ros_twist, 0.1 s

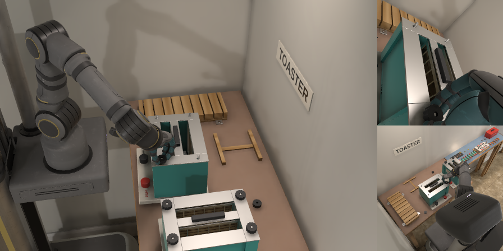R 333 -181 168, -1 0 -100, 74 67 -1, 18, tips 12 23 104, 18 55 106, 3 54 105. Base. Camera 256 -1022 1009, 13 75 -65, 98 -17 0

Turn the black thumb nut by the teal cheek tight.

twist: {linear: {x: -0.005, y: -0.001, z: 0.000}, angular: {x: 0.00, y: 0.01, z: -2.21}}
gripper: {position: 0.004}
thumb: {thumb_x: 0.000, thumb_y: 0.000, thumb_z: 0.000}
index: {index_x: 0.000, index_y: 0.000, index_z: 0.000}
middle: {middle_x: 0.001, middle_y: -0.010, middle_z: -0.009}
cmd_vel: {linear: {x: 0.000, y: 0.000}, angular: {z: 0.00}}
